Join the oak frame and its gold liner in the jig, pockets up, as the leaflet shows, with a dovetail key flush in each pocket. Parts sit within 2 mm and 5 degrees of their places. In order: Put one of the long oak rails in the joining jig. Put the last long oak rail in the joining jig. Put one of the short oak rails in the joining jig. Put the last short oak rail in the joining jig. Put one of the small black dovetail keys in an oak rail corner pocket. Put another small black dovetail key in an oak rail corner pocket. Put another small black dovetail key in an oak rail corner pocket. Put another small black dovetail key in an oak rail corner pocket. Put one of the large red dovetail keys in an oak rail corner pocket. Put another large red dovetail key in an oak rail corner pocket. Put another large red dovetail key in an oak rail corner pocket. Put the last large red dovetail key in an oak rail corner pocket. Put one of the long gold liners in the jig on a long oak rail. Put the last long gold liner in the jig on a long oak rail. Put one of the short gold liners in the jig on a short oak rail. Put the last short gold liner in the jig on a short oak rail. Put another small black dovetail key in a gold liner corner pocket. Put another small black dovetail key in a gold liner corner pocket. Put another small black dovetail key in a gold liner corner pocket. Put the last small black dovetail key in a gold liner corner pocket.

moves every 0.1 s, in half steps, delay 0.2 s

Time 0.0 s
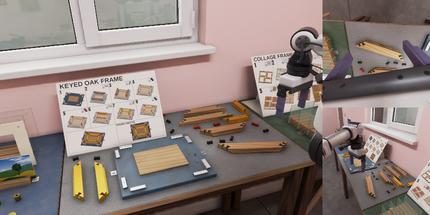C526 R606602436499600499416499446110e674560379

hold
B504501495
B515503481
B529505464
B540507449
B547508440
B549508438
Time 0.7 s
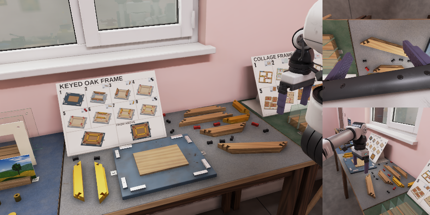C526 R612602445499600500411499455110e674560381

B545507444
B535505455
B522503471
B508501488
hold
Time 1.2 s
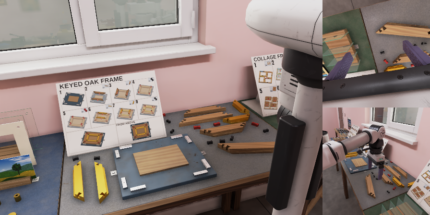C526 R626602462499600499404499472110e675560387

hold
hold
hold
hold
hold
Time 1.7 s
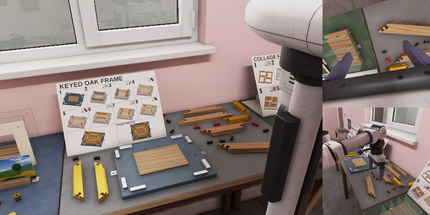C526 R626602461499600500404499472110e676560387

R491504506500506500460
R481512517500512500460
R464520529500520500460
R450528540500530500500
R443532548500536500460
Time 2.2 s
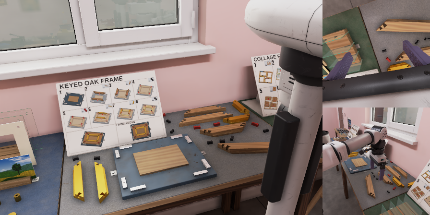C526 R622604465499600499402499481098e675559392

R440534551500536500469
R438534549502536500500
R438534551502538500500
R438534549502538501500
R438534551502536501500
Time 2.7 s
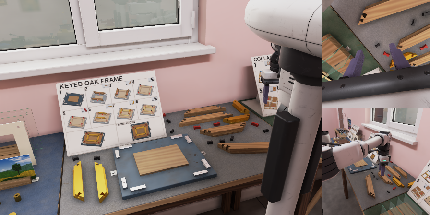C526 R606614478500600499401500515052e669557413

R438532551500536502500
R438532551500538500500
R438534549502538500500
R438534549502536501500
R440534549500536502500
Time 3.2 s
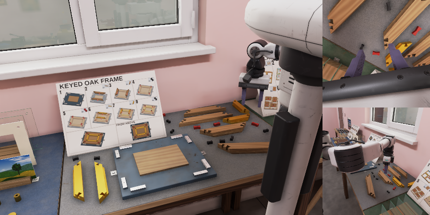C526 R589623491500600499412500548052e659558433

R438534551500538500500
R438534551500538500500
R438534549502536501500
R440532549502536501500
R438532549502536500500
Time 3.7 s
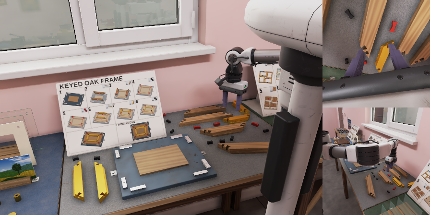C526 R572632505500600499434501575052e644562450

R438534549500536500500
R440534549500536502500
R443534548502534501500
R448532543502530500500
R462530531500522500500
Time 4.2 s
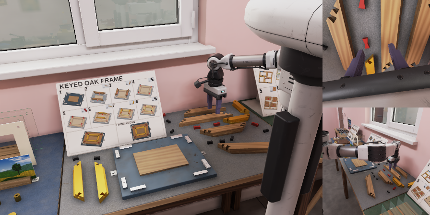C526 R556642518500600499463501593052e627568462

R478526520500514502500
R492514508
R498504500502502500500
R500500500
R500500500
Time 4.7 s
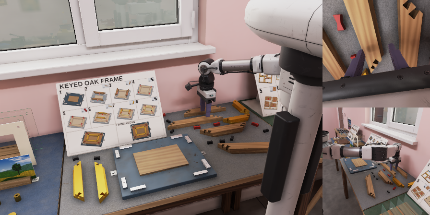C526 R550647523500600499474501597052e620571466

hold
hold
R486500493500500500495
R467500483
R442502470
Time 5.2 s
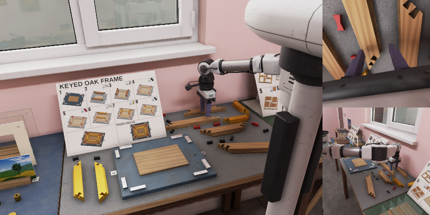C526 R549647522500600500474500597052e619571466

R427504461
R437504465
R456500477
R479500488
R493500496
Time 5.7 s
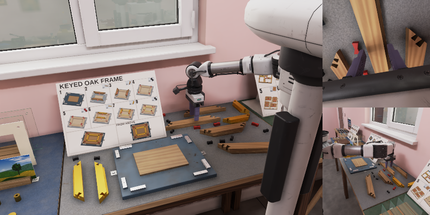C526 R534648514500600500474500597047e611571469

hold
hold
R500510502500498498500
R500522502
R500526500
R500522500
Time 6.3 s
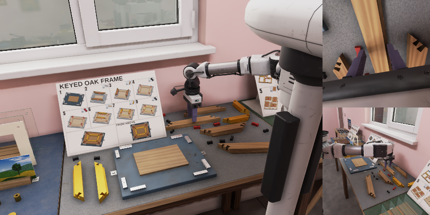C526 R533650514501600499473501596047e610572469

R500512500
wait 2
R500500500500500500460
R500500500500500500460
R500500500500500500460
hold
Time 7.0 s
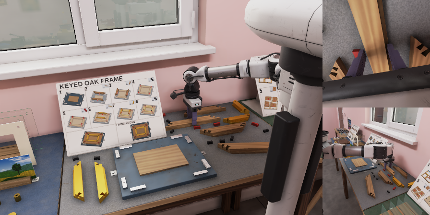C526 R533653514501600499473501596047e610574469

R500500500500500500460
hold
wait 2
R500484500
R501468496
R508454472
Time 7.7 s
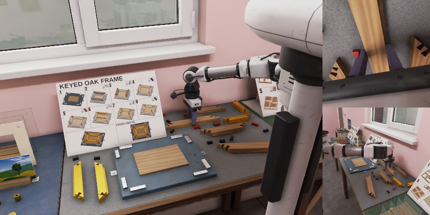C526 R533652514501600499473501596040e610573469

R517452441
R526466416
R526486401
R518496393498498499500
R507500390
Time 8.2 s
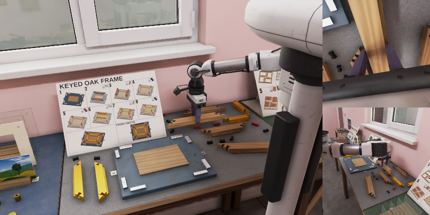C526 R538643497501600500473500596040e621565465

R491500389
R475500391
R461500394
R451500396e459502518
R444500400
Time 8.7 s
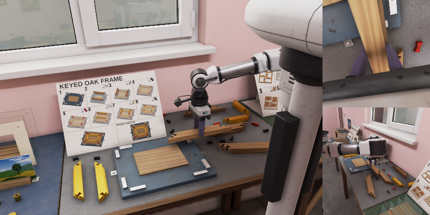C526 R534642468501600499473501596040e622561463

R441500405500498500500
R439498405
R437498406
R438498408499498502500
R438500410
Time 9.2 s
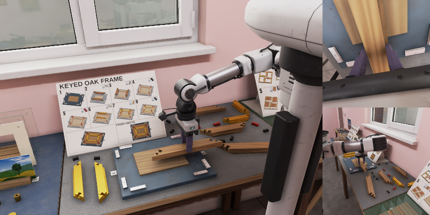C526 R518642442502600500472501596040e602562469

R441502415
R447504422
R462508443
R475512465
R488508484
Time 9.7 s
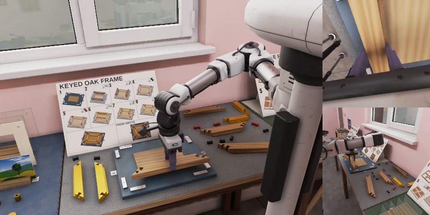C526 R504643421501600500471501596040e578563470

hold
hold
hold
R502506501
R504512501
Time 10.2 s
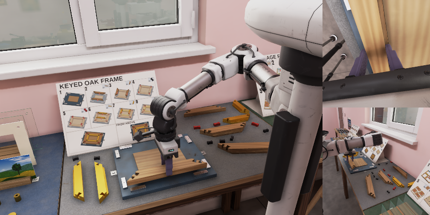C526 R503644419501600499471501596040e575564470

R502514501
R500512500
R500510500
R500510500
R500506500
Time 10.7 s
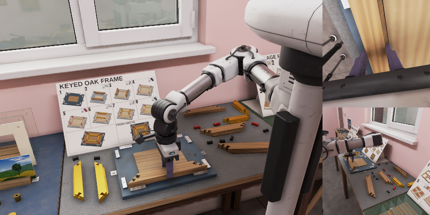C526 R503648420501600499471501596040e575566471

hold
hold
R500502500500500500511
hold
hold
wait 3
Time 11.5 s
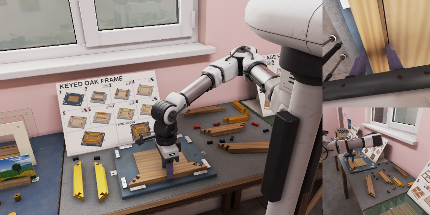C526 R503649419501600499471501596051e575566471

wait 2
R502484501
R510468506
R536464522500504500500
R565468540500508500500
R584480552500510500500
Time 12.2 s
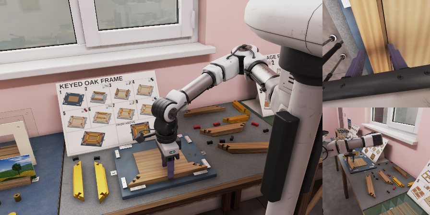C526 R505644421501600499471501596051e580563471

R591492555500510500500e625492489
R594500558500510498500e627496481
R596500558500510498500e631494470
R599500555500510500500
R600500551502510500500
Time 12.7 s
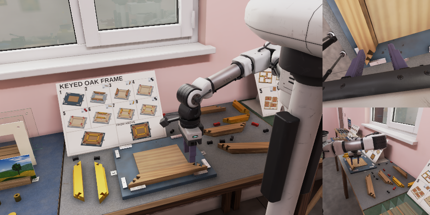C526 R528641435500600499480501598051e614560466

R602500548501510498500
R603500544500510498500
R604500542500510500500
R605500537500510500500
R607500535500510498500
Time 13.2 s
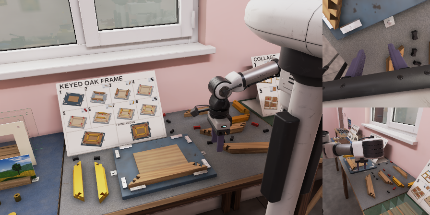C526 R555641448500600499490501599051e646558447

R604502533500510498500
R599512530500510500500
R591520528500510500500
R562526520
R531528509
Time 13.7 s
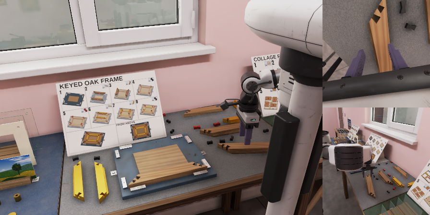C526 R583642457499600499499501600051e665557423

R509520504
hold
R500500500502502500500
hold
hold
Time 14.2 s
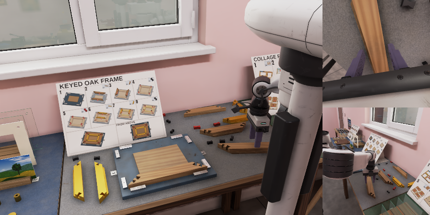C526 R589647459499600499500501600051e667559420

R500510500
R500522500498500499500
R500526500
R500522500
R500512500
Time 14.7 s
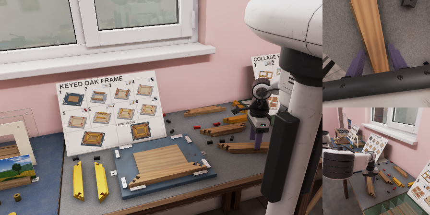C526 R589650459500600499501501600051e666561422

hold
hold
R500500500500500500460
R500500500500500500460
R500500500500500500460
R500500500500500500460
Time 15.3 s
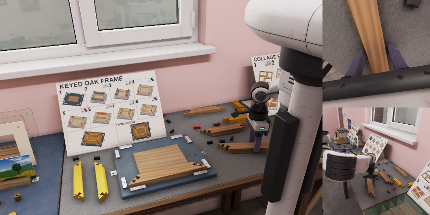C526 R589652459500600499501501600051e666562423

R500500500500500500490
R500500500500500500490
R500500500500500500490
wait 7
R500484500
R496466499
R482446500
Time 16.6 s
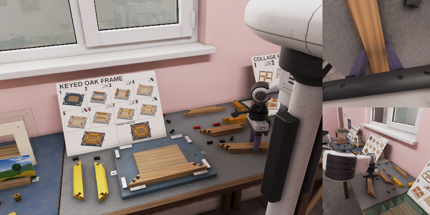C526 R589651459500600499501501600040e666561422

R461436501500496500500
R431452504500494500500
R407478507500492500500
R395494508500490500500e428510599
R391498507500490500500
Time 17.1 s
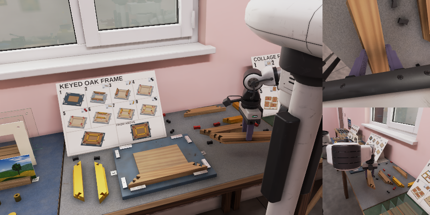C526 R575639460500600499497501600040e658555433

R389498507500490502500
R388500505500490502500
R388500505500490500500
R389500507500490500500
R389498507500490502500
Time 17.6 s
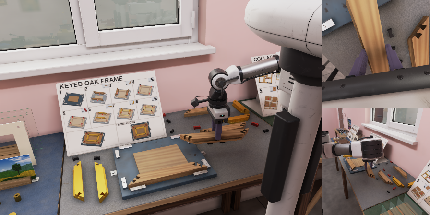C526 R546639462501600499488501599040e633558457

R389498507502492501500
R389498507502490501500
R389500507500490500500
R391500507500490500500
R393500506500490502500
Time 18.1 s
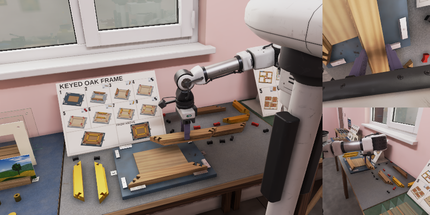C526 R516639464502600499479501598040e604561469

R397506506500492502500
R407516505500492502500
R435524505
R468526505502496501500
R490516502
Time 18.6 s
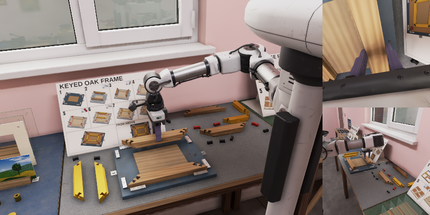C526 R491643465502600499472501596040e579566471

R499504502500500500500
hold
hold
R502504500
R502510500
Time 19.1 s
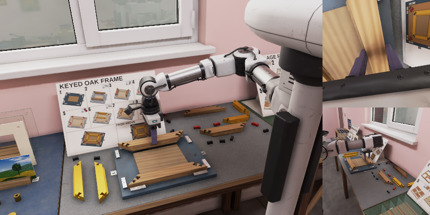C526 R489645465501600499471501596040e578567471

R500514502
R500514502
R500512500
R500510500
hold
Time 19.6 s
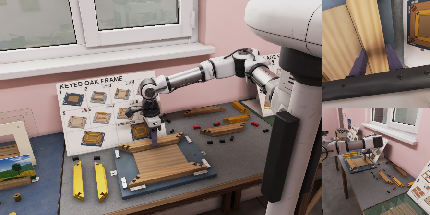C526 R490648465502600499471501596040e578569471

R500502500
hold
hold
R500502502500500500511
hold
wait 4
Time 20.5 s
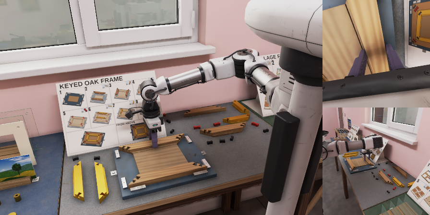C526 R490649465502600499472501596051e578569471

hold
hold
R502484500
R511468502
R540462515
R574468528
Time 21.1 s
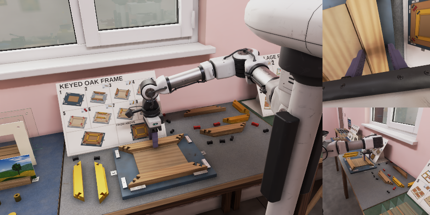C526 R490646466502600499471501596051e579567471

R596480535500502500500
R603492536
R606498539
R606500539e603504482
R606502539500502500500e597500475
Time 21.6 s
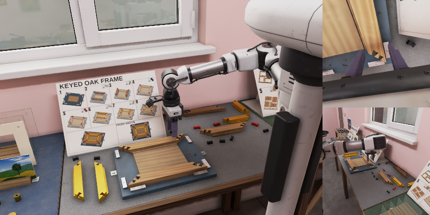C526 R515641474501600499472501596051e603563469

R606502539e596498470
R608500539e590496465
R608500539500502500500
R606500539
R606502539
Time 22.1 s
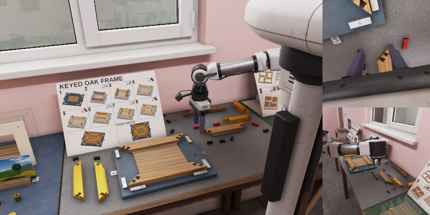C526 R543641485500600500474500596051e629563460

R601510538500502498500
R592520532
R561528523
R529530512
R509520504
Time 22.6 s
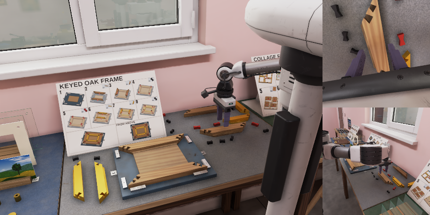C526 R567645494500600499475501597051e645564450

R502506501
hold
hold
R500510500
R500522500500502502500
R500526500
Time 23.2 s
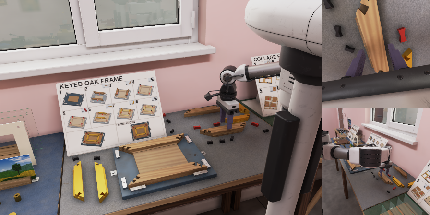C526 R569647494500600499475501597051e645565450

R500522500
R500512500
hold
hold
R500500498500500500460
